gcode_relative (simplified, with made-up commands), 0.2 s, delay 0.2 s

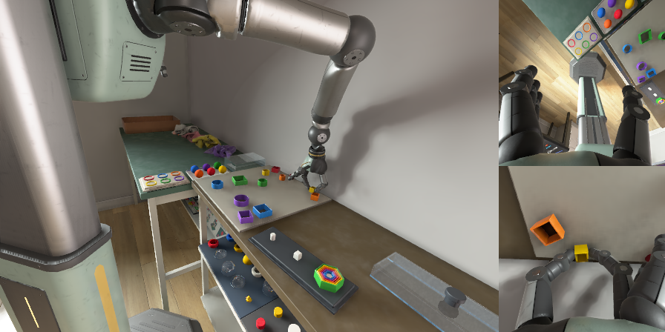R 494 -534 29, 16 -5 -99, 55 84 4, 18, tips 0 -19 145, 23 102 129, 0 16 147, -23 100 132. L 394 115 441, 0 0 -100, 0 -100 0, 126, tips 0 76 145, 23 -74 147, 0 -74 147, -23 -74 147. Camera -372 -467 435, 91 21 -36, 24 -97 4

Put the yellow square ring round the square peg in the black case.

T1 G91 G1 X0.2 Y-0.6 Z5.6 A0.0 B0.0 C0.0 S0.9
T1 M100 (thumb) 0.0 1.2 -0.3
T1 M100 (index) 0.0 -2.6 2.7
T1 M100 (middle) 0.0 1.0 0.6
T1 M100 (ring) 0.0 -4.7 2.5
